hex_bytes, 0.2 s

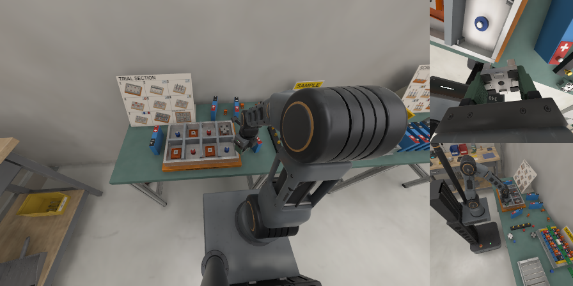R 135 569 368, 0 100 1, 78 -1 63, 54. Base. Head -5 56. Camera 718, 0 83 56, 100 0 0

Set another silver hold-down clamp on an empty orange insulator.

9CA6BC7F88078084BA889800800800800800
